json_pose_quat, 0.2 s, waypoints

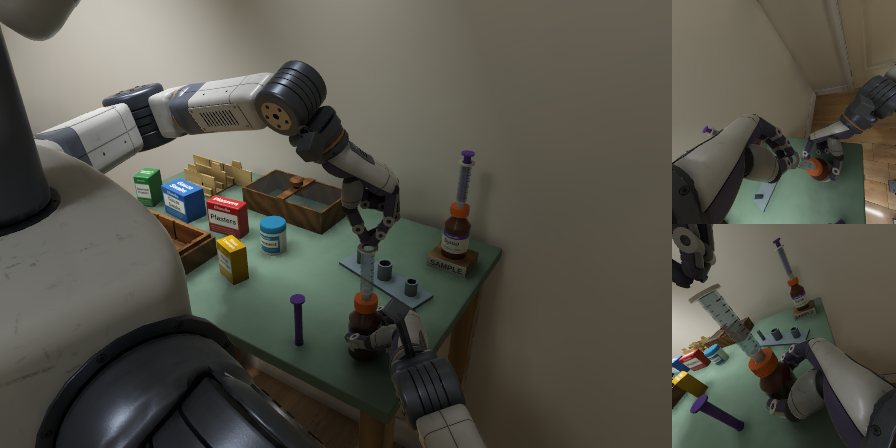R 483 37 49, -3 89 -45, 100 4 1, 45, tips 16 14 124, 24 73 125, 6 75 125, -10 43 56, -22 41 51. L 480 40 223, -1 0 -100, -77 63 1, 0, tips 15 -43 123, 23 -54 124, 6 -54 124, -10 -40 63, -21 -39 56. Base. Camera -4 -377 608, 61 61 -50, 71 -70 1
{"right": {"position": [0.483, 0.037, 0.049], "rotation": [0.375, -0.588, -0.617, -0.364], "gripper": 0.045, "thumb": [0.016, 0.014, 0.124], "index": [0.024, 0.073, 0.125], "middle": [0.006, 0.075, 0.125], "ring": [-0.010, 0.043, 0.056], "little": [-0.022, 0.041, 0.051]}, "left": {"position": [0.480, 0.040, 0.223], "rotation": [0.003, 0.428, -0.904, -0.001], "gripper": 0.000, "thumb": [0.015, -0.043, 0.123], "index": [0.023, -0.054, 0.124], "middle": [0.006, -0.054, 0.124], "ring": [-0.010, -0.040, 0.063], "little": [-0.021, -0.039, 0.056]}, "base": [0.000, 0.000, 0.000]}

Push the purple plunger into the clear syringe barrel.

{"right": {"position": [0.484, 0.037, 0.048], "rotation": [0.376, -0.591, -0.618, -0.357], "gripper": 0.029, "thumb": [0.015, 0.036, 0.120], "index": [0.023, 0.062, 0.123], "middle": [0.006, 0.063, 0.122], "ring": [-0.010, 0.042, 0.057], "little": [-0.021, 0.041, 0.051]}, "left": {"position": [0.480, 0.040, 0.232], "rotation": [-0.002, 0.427, -0.904, 0.000], "gripper": 0.006, "thumb": [0.015, -0.036, 0.124], "index": [0.024, -0.057, 0.125], "middle": [0.006, -0.057, 0.126], "ring": [-0.010, -0.040, 0.065], "little": [-0.021, -0.039, 0.060]}, "base": [-0.001, 0.000, 0.000]}
